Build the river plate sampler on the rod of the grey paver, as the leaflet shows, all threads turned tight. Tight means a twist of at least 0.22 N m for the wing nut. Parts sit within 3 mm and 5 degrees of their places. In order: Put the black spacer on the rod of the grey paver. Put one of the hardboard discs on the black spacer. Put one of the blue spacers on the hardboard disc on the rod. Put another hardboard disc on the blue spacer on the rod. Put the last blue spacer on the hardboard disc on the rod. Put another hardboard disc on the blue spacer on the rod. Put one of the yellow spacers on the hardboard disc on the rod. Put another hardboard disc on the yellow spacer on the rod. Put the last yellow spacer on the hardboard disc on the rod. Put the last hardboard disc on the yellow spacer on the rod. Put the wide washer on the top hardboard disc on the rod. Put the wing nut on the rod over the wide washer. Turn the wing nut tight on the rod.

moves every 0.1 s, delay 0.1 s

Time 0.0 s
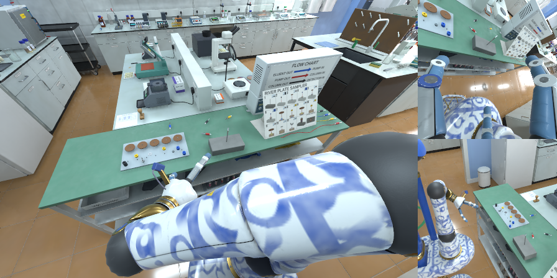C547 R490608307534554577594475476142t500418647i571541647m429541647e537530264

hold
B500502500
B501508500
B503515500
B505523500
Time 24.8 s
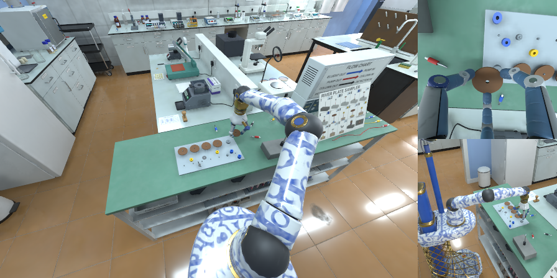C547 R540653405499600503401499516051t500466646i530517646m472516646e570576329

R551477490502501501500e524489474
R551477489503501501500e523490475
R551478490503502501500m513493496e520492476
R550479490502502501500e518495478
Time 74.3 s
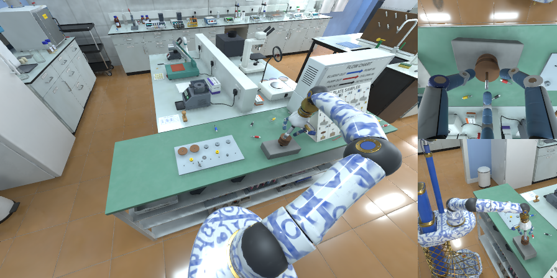C547 R604641392496599514403493523048t500468646i528516646m472516647e596574303

R467477498499500499500t500506498i492496497m509495497e489483499
R451495498498500499500t500501500i499500500m502499500e488484501
R445507498497500500500t500503501i498499501m503498501
R445512497i499499502
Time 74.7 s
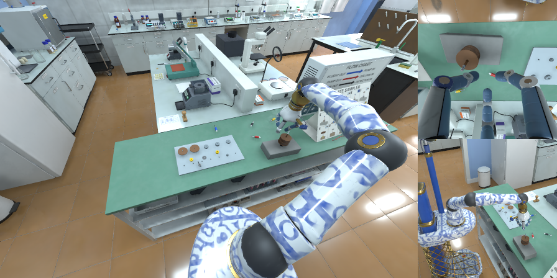C547 R588634391498599512403495523035t500474645i522513645m478513646e591567302

R447515497498500500500t500504499i495496498m506496498
R446516497498500500500t500513495i483490492m518490491e487496512
R447516498497500500500t500500501i500500501m499500500
R447516497t500496502i505503503
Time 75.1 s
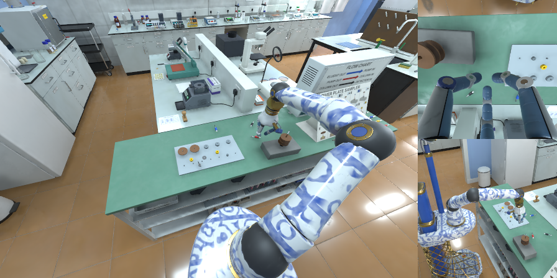C547 R564641389498600509403496524014t500482644i513507642m488507642e585563306

R447516497498499500500
R447517497498499500500m496503502e482503520
R446517497498500500500e481505521
R446517497498500500500
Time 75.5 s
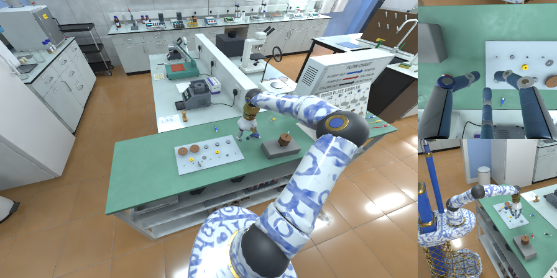C547 R541648388499600506403498523031t500476647i521512647m479512647e577563313

R447516497498500500500
R448517497498500500500
R454522497498500500500
R463527498498500500500e482517522
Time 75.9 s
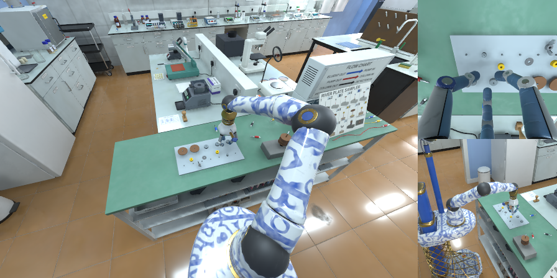C547 R519656387500600502403500524032t500476647i521512647m479512647e566565323

R479525499
R492519499499500501500
R499510499
R500503500
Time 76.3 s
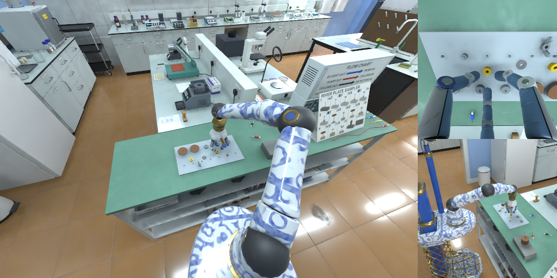C547 R511666386500600500403500524032t500476647i521512647m479512647e561571331

hold
hold
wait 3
R501506500
R501512500
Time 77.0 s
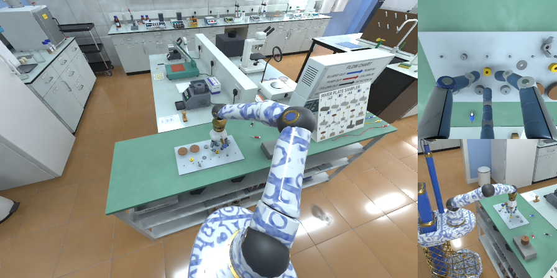C547 R511666386500600500403500524032t500476647i521512647m479512647e561572331

R500517500
R500518499
R500515500
R500510500
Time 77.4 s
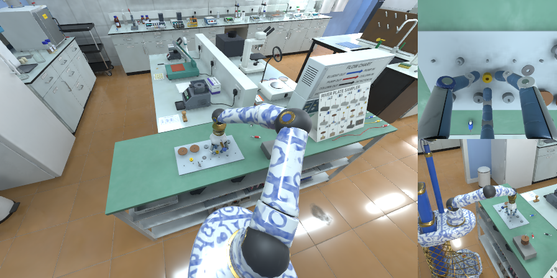C547 R511674386500600500403500524032t500476647i521512647m479512647e561575333

R500505500
hold
hold
R500500500500500499500t500505500i496498500m505497500
hold
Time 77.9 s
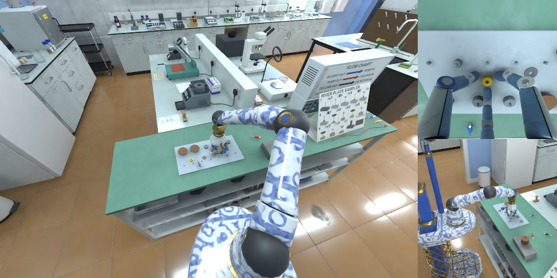C547 R511675386500600500403500524032t500476647i521512647m479512647e560576333

Rt500505500i495497500
Rt500505500i495497500m505497500
Rt500505500i495497500m505497500
Rt500505500i495497500m505497499
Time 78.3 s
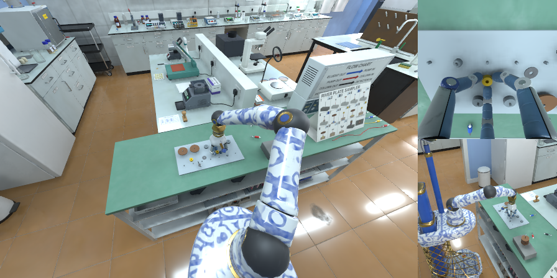C547 R511675386500600500403500524021t500482647i516509647m483510647e560576333

Rt500505500i495497500m506496499
Rt500501499i498499499m504498498
Rt500504497i494496496m507496496
Rt500508496i490494494m512493494
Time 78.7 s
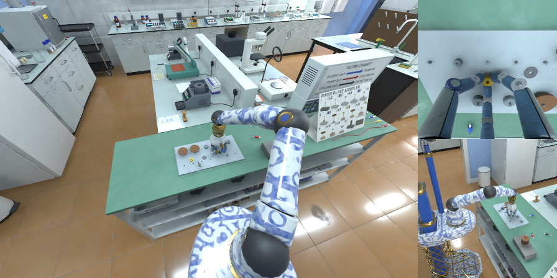C547 R511675386500600500403500524016t500485647i513508648m485509648e560575333

R501498500t500509496i489493494m512493494
R501494500
R500485500
R500475500
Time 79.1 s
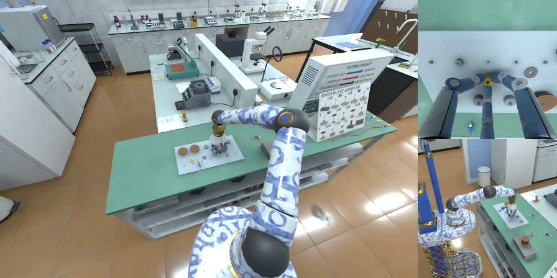C547 R511674386500600500403500524014t500486646i513507647m486508647e560575333

R506467500e507487489
R518462501
R531464503500500501500
R542472503
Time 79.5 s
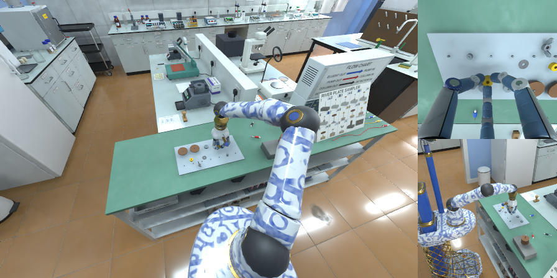C547 R515661386500600500403500524014t500486646i513507647m486508647e563569328

R548479503501500500500
R550482503e523495480
R549482503e522498482
R550481503500500500500e520498483
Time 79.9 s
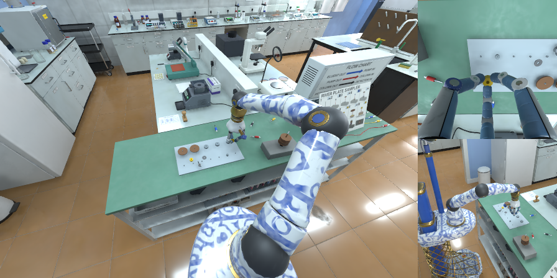C547 R534650388500600502403499524014t500486646i513507647m486508647e572564319

R550481503501500500500e518498483
R550482503e516499485
R550482503i488494494m510495495e514501487
R550482503e512502489
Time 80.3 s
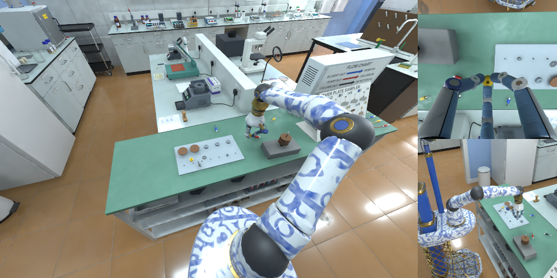C547 R556642389499600503403498524014t500486646i513507647m486508647e580564311

R549482503501500499500e511504491
R549483503
R550485503501500500500
R551489503
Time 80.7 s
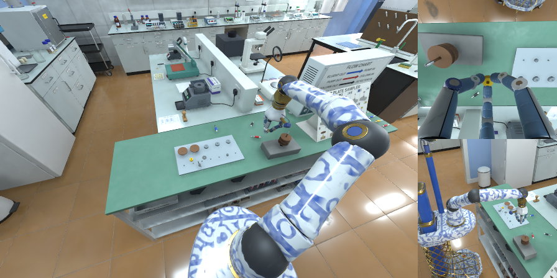C547 R577634391499600504403498523014t500486646i513507647m486508647e586565308

R550494503
R547499502
R536504502501501499500
R520509501e508510501
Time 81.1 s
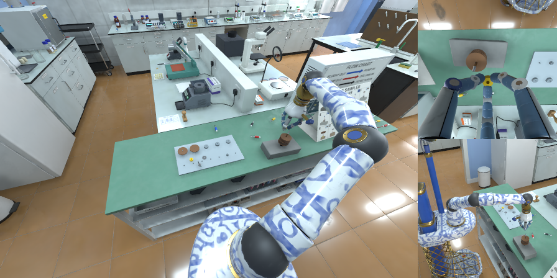C547 R599631392498600505403497523014t500486646i513507647m486508647e589570308

R508509500
hold
R500501500
hold
